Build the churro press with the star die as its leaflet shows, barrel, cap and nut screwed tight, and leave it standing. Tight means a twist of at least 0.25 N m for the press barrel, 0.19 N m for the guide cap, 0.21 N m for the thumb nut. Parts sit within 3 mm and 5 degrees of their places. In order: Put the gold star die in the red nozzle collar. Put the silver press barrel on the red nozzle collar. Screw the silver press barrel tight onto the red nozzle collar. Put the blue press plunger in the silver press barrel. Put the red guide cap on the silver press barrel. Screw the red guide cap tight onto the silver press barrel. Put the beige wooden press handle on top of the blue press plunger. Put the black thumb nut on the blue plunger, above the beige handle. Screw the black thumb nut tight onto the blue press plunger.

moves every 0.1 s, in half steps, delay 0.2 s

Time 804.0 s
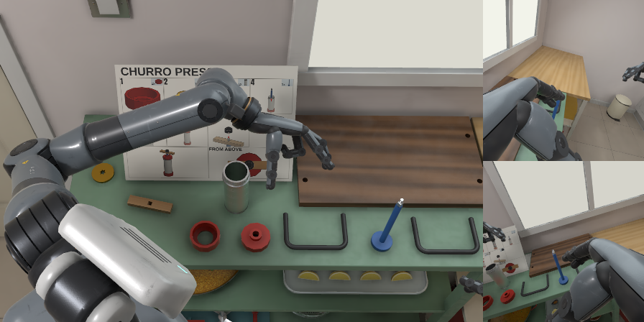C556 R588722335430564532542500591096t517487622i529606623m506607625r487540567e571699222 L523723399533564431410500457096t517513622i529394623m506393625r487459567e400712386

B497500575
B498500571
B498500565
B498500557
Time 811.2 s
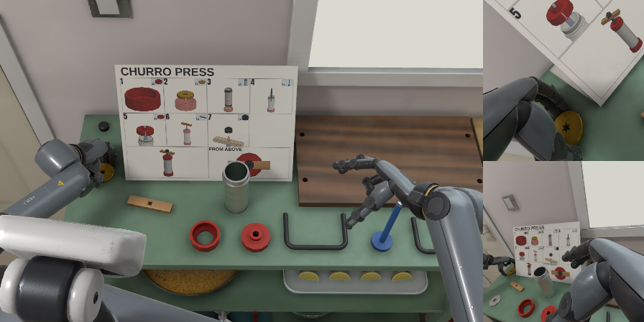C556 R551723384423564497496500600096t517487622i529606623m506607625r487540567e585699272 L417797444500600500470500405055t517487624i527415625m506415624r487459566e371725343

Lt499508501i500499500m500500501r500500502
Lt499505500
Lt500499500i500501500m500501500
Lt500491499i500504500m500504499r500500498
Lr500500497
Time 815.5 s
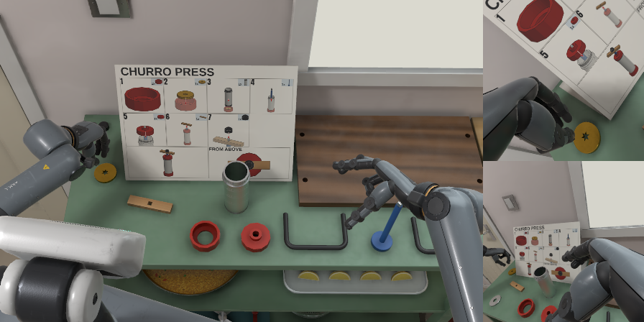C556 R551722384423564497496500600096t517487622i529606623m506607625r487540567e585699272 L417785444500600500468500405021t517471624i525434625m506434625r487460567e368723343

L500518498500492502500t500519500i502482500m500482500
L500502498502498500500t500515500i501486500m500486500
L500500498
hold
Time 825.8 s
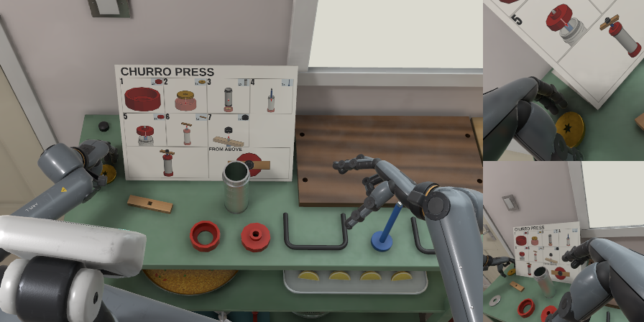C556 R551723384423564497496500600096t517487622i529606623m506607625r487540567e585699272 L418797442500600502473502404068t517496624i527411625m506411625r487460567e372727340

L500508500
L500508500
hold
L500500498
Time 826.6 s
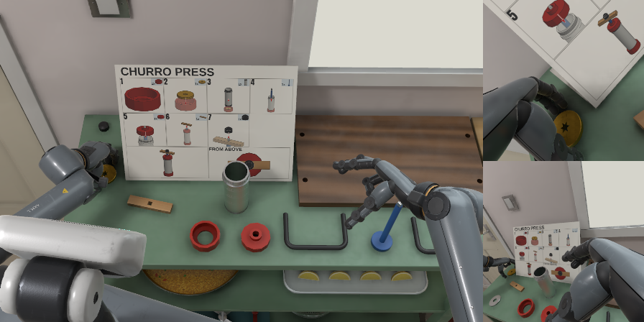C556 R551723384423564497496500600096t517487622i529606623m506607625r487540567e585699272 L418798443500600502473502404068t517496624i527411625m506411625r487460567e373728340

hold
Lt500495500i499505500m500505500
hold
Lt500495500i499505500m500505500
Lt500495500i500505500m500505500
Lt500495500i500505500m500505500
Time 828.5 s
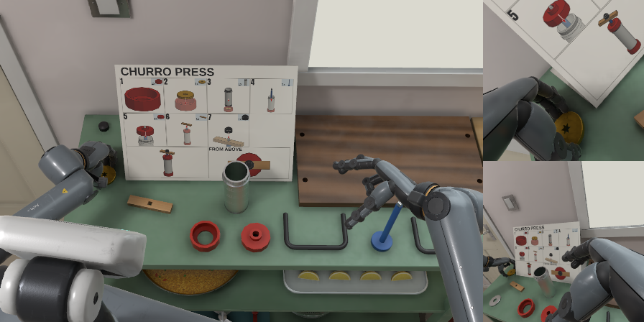C556 R551723384423564497496500600096t517487622i529606623m506607625r487540567e585699272 L418798443500600502473502404050t517487623i526422624m506421624r487460561e373727340

L500498500t501490499r500499497
L500494500
L500490500
L500488500t501494500i500503500m500502500r500499500
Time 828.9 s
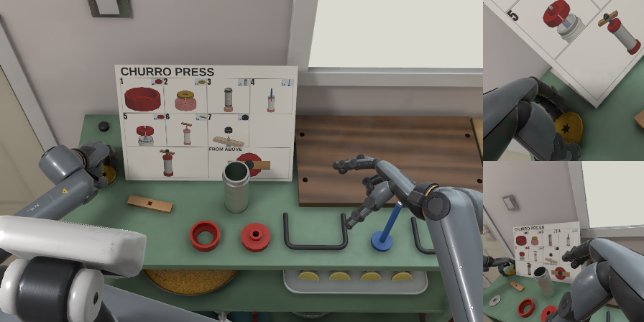C556 R551723384423564497496500600096t517487622i529606623m506607625r487540567e585699272 L418798442500600502473502404049t516487623i526422625m506421624r487459558e372727340

L500488500t500497500i500502500m500503500r500499501
L500488502t500496500i500503500m500504500
Lt500494500i500505500m500505500
L500502500t500498501i500503501m500503501r500502509
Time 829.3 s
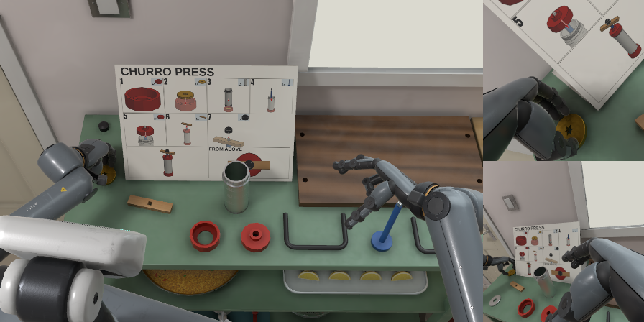C556 R551723384423564497496500600096t517487622i529606623m506607625r487540567e585699272 L418795442500600502473502404037t517479623i526427624m506425624r487458558e371727340

Lt500498501i500503501m500504501
Lt500498500i500504500m500504500
Lt500496500i499506500m500505500
Lt500496500i499506500m500505500
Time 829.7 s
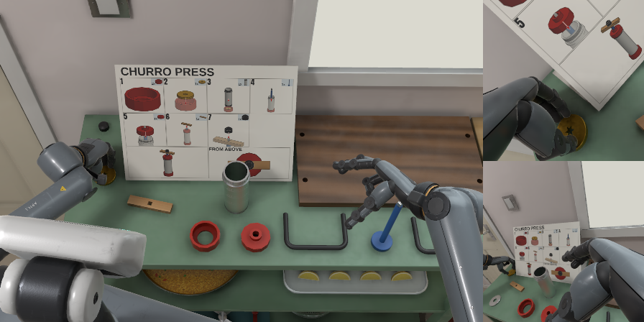C556 R551723384423564497496500600096t517487622i529606623m506607625r487540567e585699272 L418795443500600502473502404028t517475624i525432625m506429625r487460566e371727340

Lt500496500i499506500m500505500
Lt500496500i499506500m500505500
Lt500496500i499506500m500505500
Lt500496500i499506500m500505500
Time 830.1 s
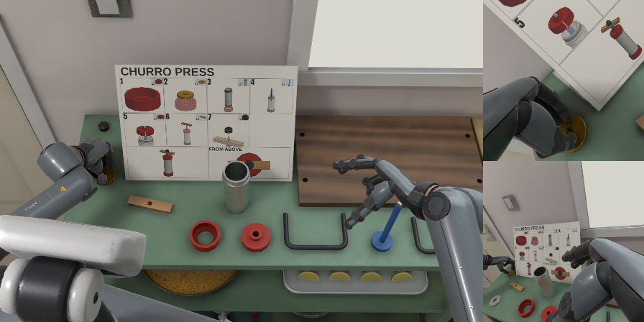C556 R551723384423564497496500600096t517487622i529606623m506607625r487540567e585699272 L418795443500600502473502404017t517471624i525439625m506436625r487460567e371727340

Lt500496500i499507499m500505500
Lt500496500m500505500
Lt500495500m500505500
L500496500t499495500m500505500
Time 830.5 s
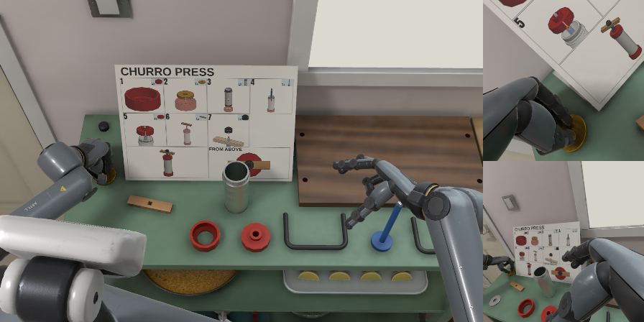C556 R551723384423564497496500600096t517487622i529606623m506607625r487540567e585699272 L418795443500600502473502404006t517466624i524447625m506442625r487460567e371727340

L500490500496500501500t499495500m500505500
L500486500494500501500t500495500
Lt501491497i500504499m500504498r500500499
Lt503479491i499511496m500510495r500500497
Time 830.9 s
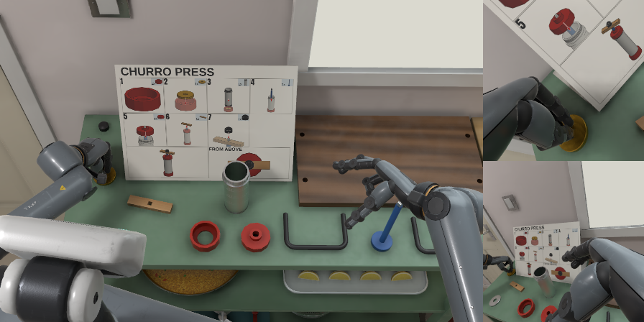C556 R551723384423564497496500600096t517487622i529606623m506607625r487540567e585699272 L418794443500600501473501404000t516461624i524448624m506447625r487460567e371726341

Lt505467482i498518491m500516490
Lt506465480i498521490m500517490r500500497
Lt506468482i499516492m500515490
Lt503482492i500504499m500515486
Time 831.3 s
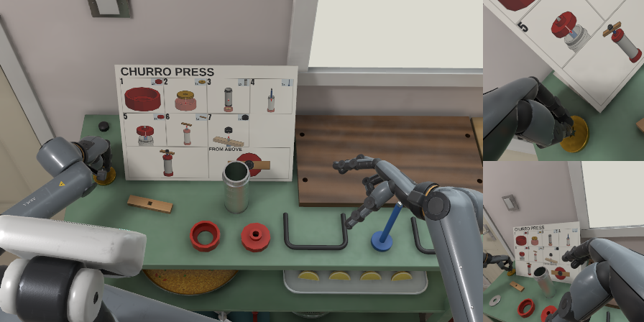C556 R551723384423564497496500600096t517487622i529606623m506607625r487540567e585699272 L418793442500600500473500404000t516456622i524449624m506452623r487460564e371726341

Lt501510503i502484504m500513476r500500501
Lt498536504i504460502m500509461r500500502
Lt496554500i504455499m500500460r500500503
Lt497541500i503466497m500494476r500500503
Lt502528496
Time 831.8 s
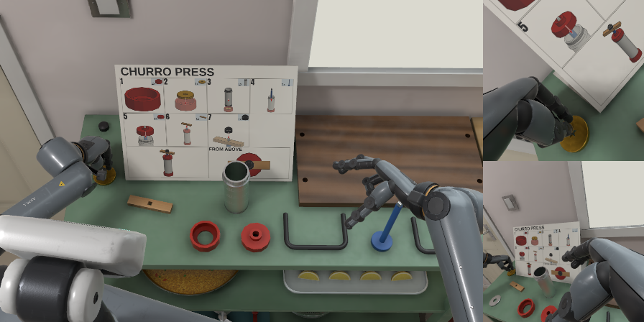C556 R551723384423564497496500600096t517487622i529606623m506607625r487540567e585699272 L418793442500600500473500404013t517473626i526424629m506464592r487460564e371726341

Lt502514497i501488497m500498497
Lm500498498
hold
Lt500496501i499507501
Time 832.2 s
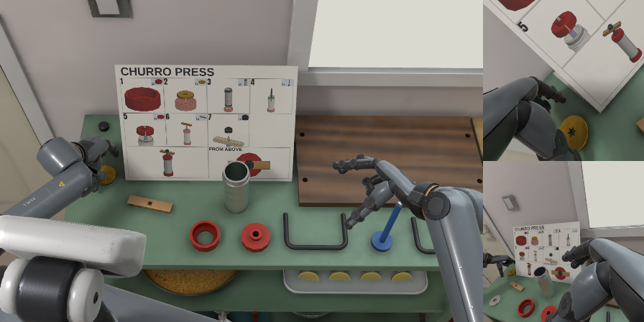C556 R551723384423564497496500600096t517487622i529606623m506607625r487540567e585699272 L418793442500600500473500404067t517511623i529396624m506457576r487460567e371726341

Lt500489502i499512501
hold
Lt500488499i499507499
Lt500489494i499506493
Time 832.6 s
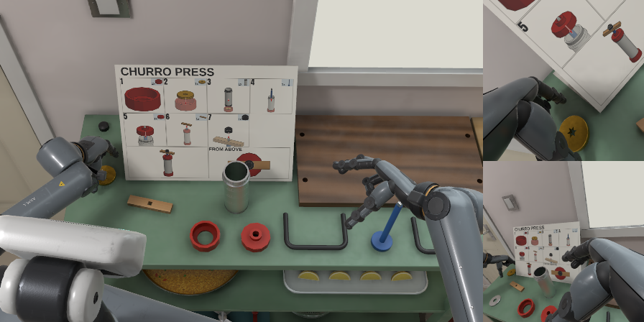C556 R551723384423564497496500600096t517487622i529606623m506607625r487540567e585699272 L418793442500600500473500404058t517506624i528406627m506456575r487460567e371726341

Lt501490497i500506499m500500499
Lt500501501i500500499m500500499
Lt500501499i500501496m500501500
Lt500495499i500505500
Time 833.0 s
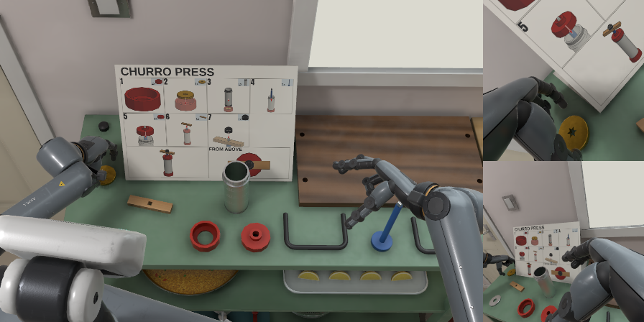C556 R551723384423564497496500600096t517487622i529606623m506607625r487540567e585699272 L418793442500600500473500404041t517492620i527414623m506456575r487460567e371726341

Lt501479496i499519498m500500498r500500497
Lt500499497i500500498m500499500r500499500
Lt500496500i500505498m500500499r500500499
Lt500491499i499509497m500500497r500500498
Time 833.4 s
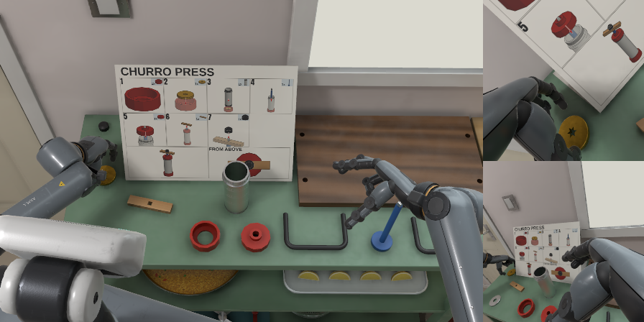C556 R551723384423564497496500600096t517487622i529606623m506607625r487540567e585699272 L418793442500600500473500404027t517483620i526424622m506456574r487460565e371726341

Lt500506498i501494498m500500501r500500501
Lt500501500i500499500m500500501r500500501
Lt501495499i500504499m500500498r500500498
Lt500508500i501494499m500500499r500500499
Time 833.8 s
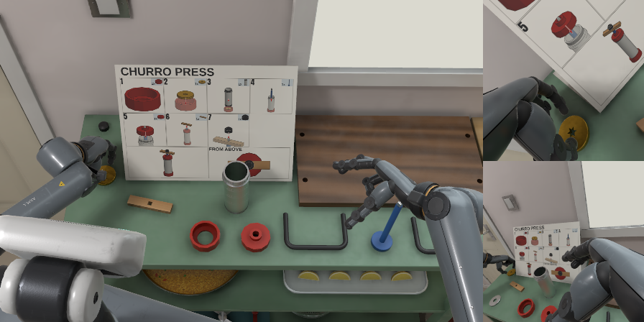C556 R551723384423564497496500600096t517487622i529606623m506607625r487540567e585699272 L418793442500600500473500404027t517483619i526424619m506456573r487460565e371726341

Lt500506501i501495500m500500501r500500501
Lt500501501i500499500m500500501r500500501
L498500498t500488499i499511498m500500497r500500497
L493500497t500488498m500500497r500500497
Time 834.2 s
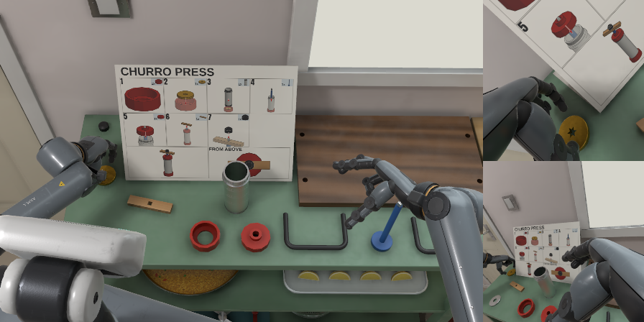C556 R551723384423564497496500600096t517487622i529606623m506607625r487540567e585699272 L418793442500600500473500404035t517489620i527419619m506456573r487460565e371726341

L491502497t500491498i499508498m500500497r500500497
L492504499t500497499i500502499m500500497r500500497
L494508499t501500500i500499500m500500497
L498510500t500502500m500500497r500500497
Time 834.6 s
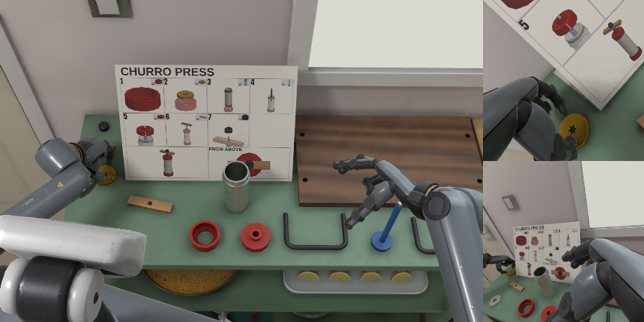C556 R551723384423564497496500600096t517487622i529606623m506607625r487540567e585699272 L417793442500600500473500404016t517476618i526431617m506456570r487460562e370725341

L502510500t500503501i500498501m500500497r500499497
L502508500m500500497
L500510500t500501500m500500497r500499498
L500510500t500498499i500501499m500499498r500499499
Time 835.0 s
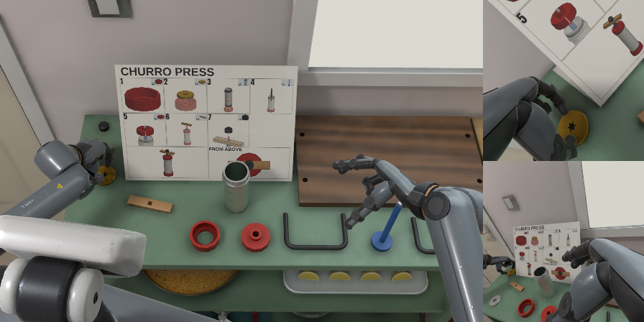C556 R551723384423564497496500600096t517487622i529606623m506607625r487540567e585699272 L416795442500600500473500404019t518478619i526430617m506456566r487459558e371726341

L500510500t500496499i500503499r500499499
L500508500i500503499r500499499
L500500500
hold
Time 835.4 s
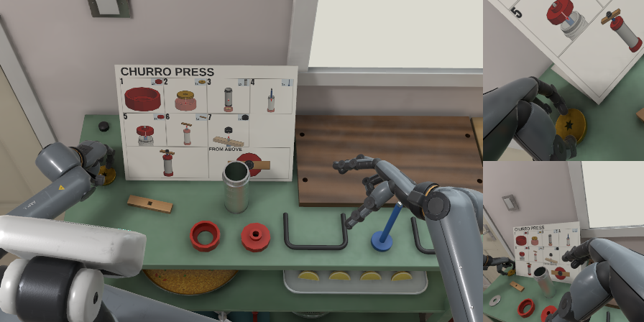C556 R551722384423564497496500600096t517487622i529606623m506607625r487540567e585699272 L416797442500600500473500404017t518476618i526431616m506455564r486458557e372726341

hold
hold
hold
hold
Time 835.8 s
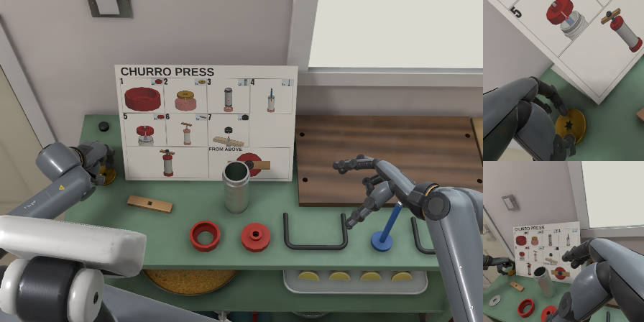C556 R551723384423564497496500600096t517487622i529606623m506607625r487540567e585699272 L416797442500600500473500404015t518475618i526432616m506455564r486457556e371726341

L502498500i500499500
L506486497502498500500t500501500
L508476497504498499500
L506480497504500499500t500502500
L502492500i500499500
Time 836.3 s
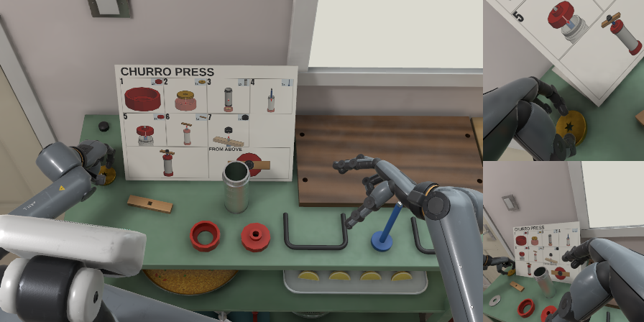C556 R551723384423564497496500600096t517487622i529606623m506607625r487540567e585699272 L417795442500600501474501403015t518475618i526431616m506455564r486457556e371727340

hold
Li500499501
Lt500500501i500499501
Lt500504503i501495504m500501504
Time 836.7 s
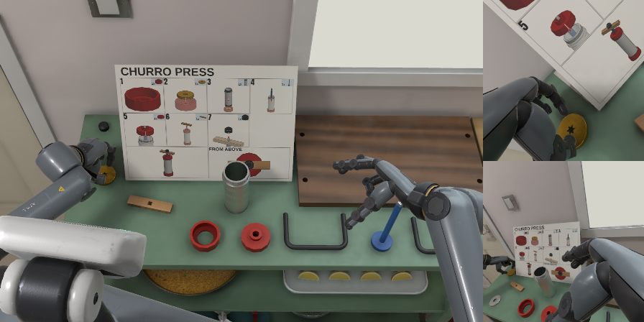C556 R551723384423564497496500600096t517487622i529606623m506607625r487540567e585699272 L418794442500600502474502404017t518476618i526430616m506455564r486457556e371727339

Lt500511505i501484508m500502522r500500502
Lt500525505i502476508m500484549r500501505
Lt500531501i502473503m500452554r500501505
Lm500436538r500502507
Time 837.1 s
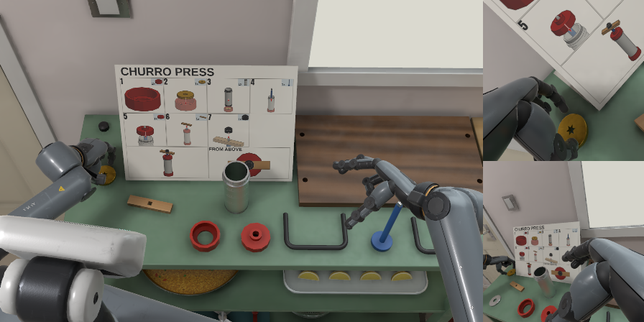C556 R551723384423564497496500600096t517487622i529606623m506607625r487540567e585699272 L418794442500600502474502404035t517488623i527414625m506458587r487458558e371727339

Lm500450514r500502507
Lt500506499i500496499m500477501r500501505
Lm500493499
Li500497500
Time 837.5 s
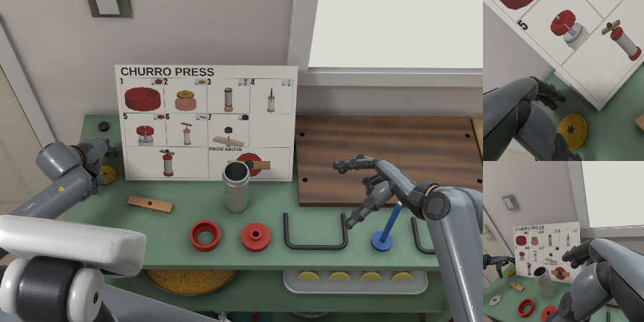C556 R551723384423564497496500600096t517487622i529606623m506607625r487540567e585699272 L418794442500600502474502404096t517512622i529397624m506395625r487460566e371727339

Lt500492502i500504501m500502500
L500502500t500488502i499512501m500508500
L502504498t500488501m500512500
L502508498t500488500i499508499m500512500
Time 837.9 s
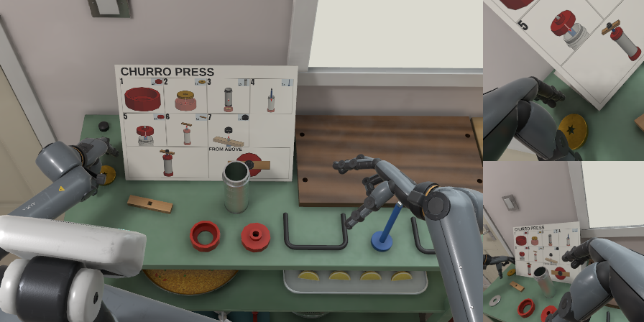C556 R551723384423564497496500600096t517487622i529606623m506607625r487540567e585699272 L418794442500600502474502403092t517507623i528401626m506397624r487460567e371727339

L502512498t499490499i499507499m500512500
L500512500t499497500i500501500m500502500
L500512500t500485500i499508500m500508499r500500498
Lt500499500i500503500m500504500r500500501
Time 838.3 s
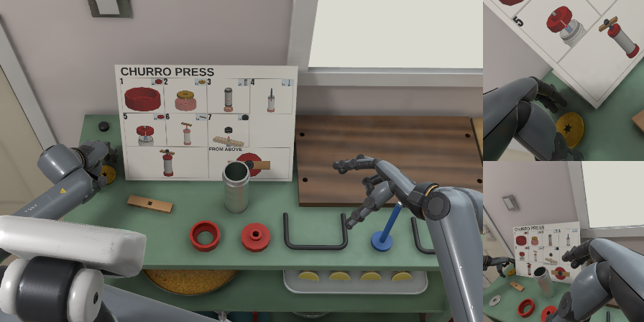C556 R551723384423564497496500600096t517487622i529606623m506607625r487540567e585699272 L418796441500600502474502403067t517494623i527411625m506410624r487460567e372727339

L500502500t501490500i500506500m500506500r500500499
Lt500505500i500499500m500500501r500500501
Li500499500
Lt499500500i500502500m500502500
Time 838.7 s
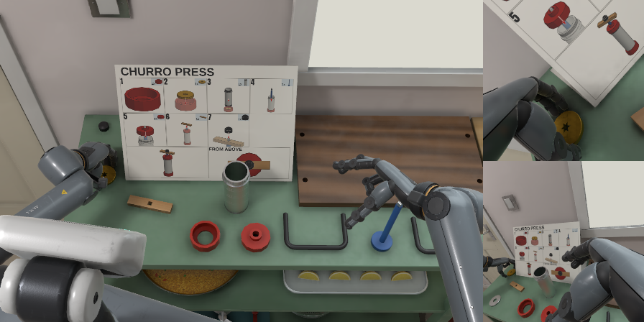C556 R551723384423564497496500600096t517487622i529606623m506607625r487540567e585699272 L418797441500600502474502404056t517487624i527416625m506415624r487460566e372728339

Lt500497500i500504500m500505500
L498500502i500504500
Lt500496500i500505500m500505500
Lt500496500i500505500m500500499
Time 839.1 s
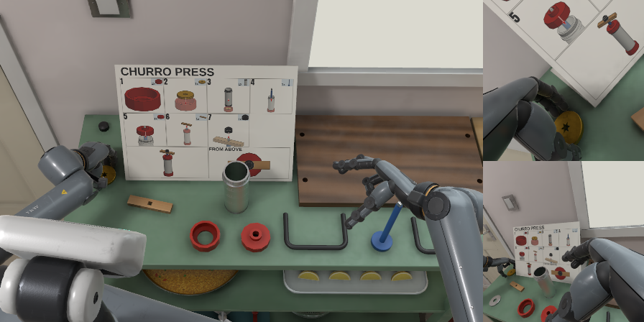C556 R551723384423564497496500600096t517487622i529606623m506607625r487540567e585699272 L418797442500600502474502404054t517488624i527418625m506418625r487460567e372728339

Li500505500m500499500
Lt500497500i500501500
Lt500494499i500503500m500504500r500500499
Lr500500498
Lt501494499i500504499m500505499
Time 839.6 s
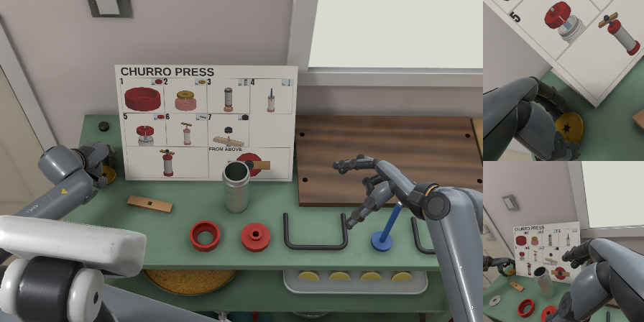C556 R551723384423564497496500600096t517487622i529606623m506607625r487540567e585699272 L418797442500600502474502404049t517485624i526421625m506418625r487460567e372728340

Li500505499m500504499r500500498
Lt501494500m500504500
Lt500494500i500504500m500505500r500500498
Lt500493499m500505499
L500506498498500500500t500493499i500503500m500505499
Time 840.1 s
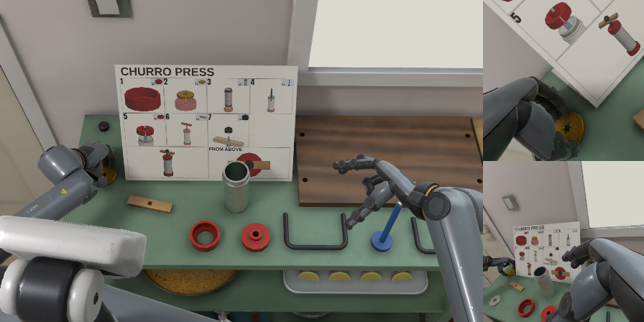C556 R551723384423564497496500600096t517487622i529606623m506607625r487540567e585699272 L418797442500600502474502404041t517481623i526425624m506422624r487460564e372727340

L500508498t501494499i500503500m500505499r500499499
Lt501493499i500504500m500506499r500499499
Lt501492498i500504499
L498510498t501491498i500505499m500507498r500500499
Lt501490498
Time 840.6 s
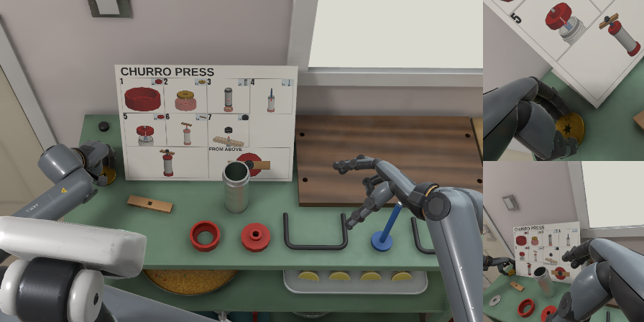C556 R551722384423564497496500600096t517487622i529606623m506607625r487540567e585699272 L418797442500600502474502404038t517478623i526426624m506423625r487459562e372727340

Lt501488498i500506499m500508498r500500499
hold
Lt501486497i500507499m500509498r500500499
hold
Lt502484497i499508499m500510498r500500499
Lt502483496m500510497r500499499
hold
Lt502481495i499509498m500511497r500499499
hold
Lt502479495i499510498m500512497r500500499
Lt502478494i499511498m500513496r500500499
L499508496
L499506496t502476493i499512497m500514496r500500499
L498504498
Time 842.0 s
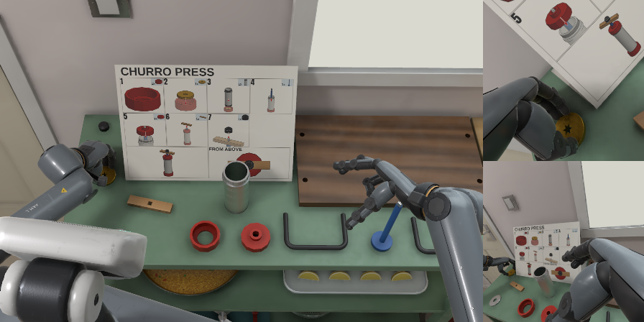C556 R551722384423564497496500600096t517487622i529606623m506607625r487540567e585699272 L418797442500600502474502403037t517478623i526426624m506423625r487458559e372727340

Lt503474492i499513497m500515495r500500499
L498502498
L500500498t504473491i499513497r500499499
L500498500
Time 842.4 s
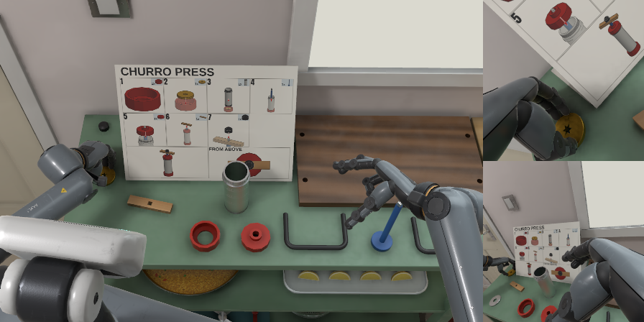C556 R551723384423564497496500600096t517487622i529606623m506607625r487540567e585699272 L418797442500600502474502403037t515478623i526427624m506423625r487458558e372727340

L500496500t504475493m500514496
L500494500t503482496i499508498m500511497r500500499
L500492500
hold
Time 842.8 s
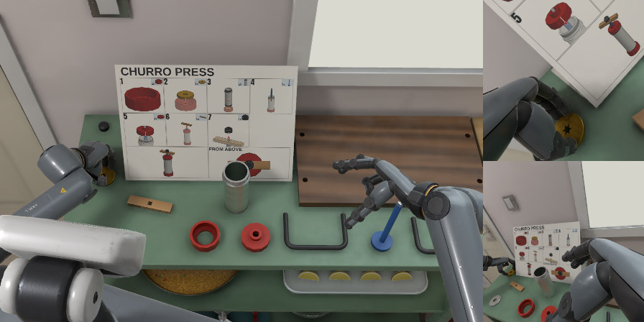C556 R551723384423564497496500600096t517487622i529606623m506607625r487540567e585699272 L418796442500600501474501404037t515478623i526427624m506423625r486457557e372727340

hold
hold
L501488494
L502476488500502500500
